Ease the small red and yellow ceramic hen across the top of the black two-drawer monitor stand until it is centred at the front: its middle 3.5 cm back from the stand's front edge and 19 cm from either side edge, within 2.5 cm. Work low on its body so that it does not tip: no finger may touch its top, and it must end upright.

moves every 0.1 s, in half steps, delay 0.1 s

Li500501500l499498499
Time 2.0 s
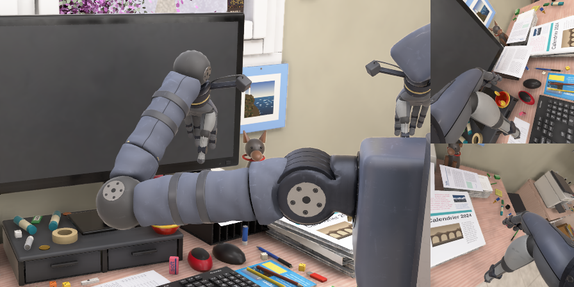C515 R612602648500600500516500599096t515488623i521606624m504606625r487607622l472604602e680564586 L499607625500600500484500401096t515512623i521394624m504394625r487393622l472396602e463611550

Li500499500l497494496
Li500501500
Li500503501l497495496
Ll498495496
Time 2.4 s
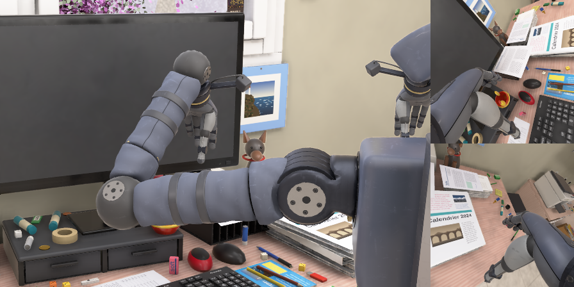C515 R612602648500600500516500599096t515488623i521606624m504606625r487607622l472604602e680564586 L499607625500600500484500401096t515512623i521397625m504394625r487393622l469391599e463611550

Li500503501
Li500501500l499495496
hold
Li500501500l499497498
Li500503500
hold
Li500503500
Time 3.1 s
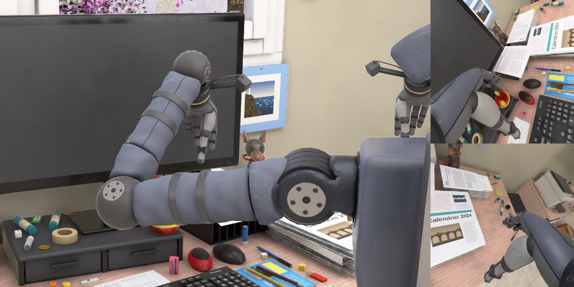C515 R612602648500600500516500599096t515488623i521606624m504606625r487607622l472604602e680564586 L499607625500600500484500401096t515512623i521401625m504394625r487393622l468386596e463611550

Li500504500
Li500505500
L500506504497502504500i500503500
L501516511495506507500
L500528518490510512500
L499538525486514516500
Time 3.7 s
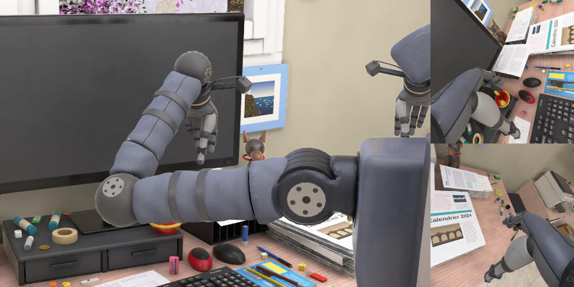C515 R612602648500600500516500599096t515488623i521606624m504606625r487607622l472604602e680564586 L499609626497600498482498402096t515512623i521407625m504394625r487393622l467386596e463609550

L500546530483518520500
L499550532481518521500
L496552536481518521500
L494552537481520521500
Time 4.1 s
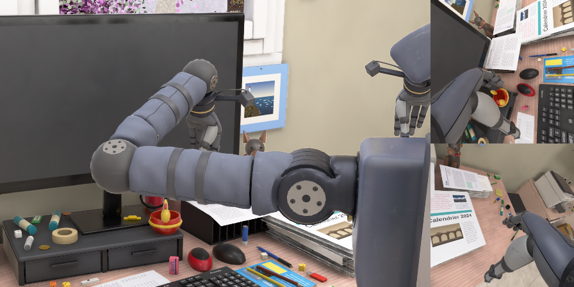C515 R612602648500600500516500599096t515488623i521606624m504606625r487607622l472604602e680564586 L499618631483598487472482406096t515512623i521407625m504394625r487393622l467386596e461589549

L496552540482520523500
L495552543482520523500
L493554542480520522500
L490552541480520522500
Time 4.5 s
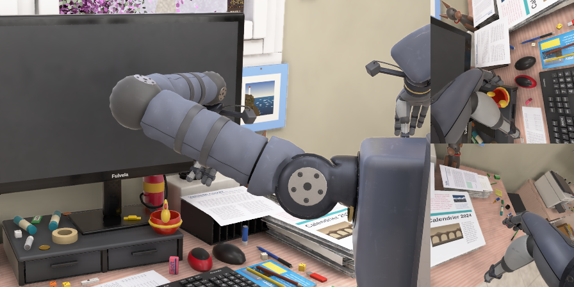C515 R612602648500600500516500599096t515488623i521606624m504606625r487607622l472604602e680564586 L496629639465591477464464414096t515512623i521407625m504394625r487393622l467386596e470565559

L489548540483520520500
L488544538485518519500
L490536532487514518500
L491528525489512514500
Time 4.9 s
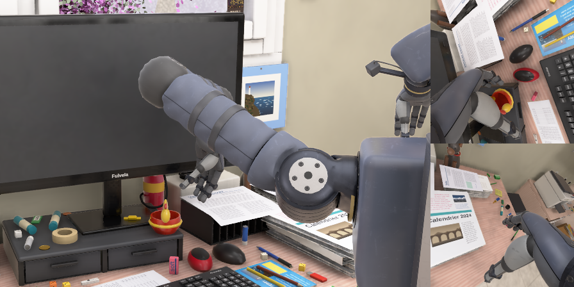C515 R612602648500600500516500599096t515488623i521606624m504606625r487607622l472604602e680564586 L493639647448580470459446426096t515512623i521407625m504394625r487393622l467386596e481560575

L492520520493510508500
L493514513496506505500
L497506506497502504500
L499502503
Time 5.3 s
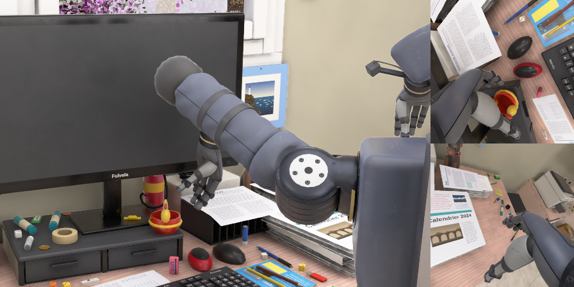C515 R612602648500600500516500599096t515488623i521606624m504606625r487607622l472604602e680564586 L491644652440574469459438433096t515512623i521407625m504394625r487393622l467386596e486562583

hold
hold
L499502498
L492520502501498497500
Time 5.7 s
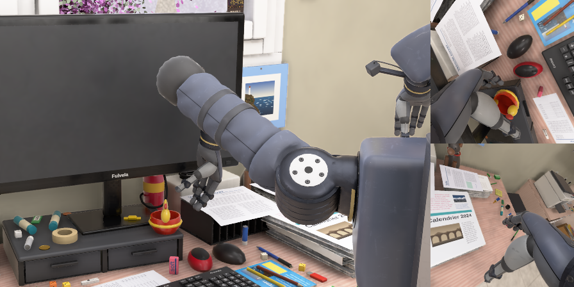C515 R612602648500600500516500599096t515488623i521606624m504606625r487607622l472604602e680564586 L491644652439573469459438433096t515512623i521407625m504394625r487393622l467386596e487562584

L483538506501494497500
L476546506
L473542500
L471526492
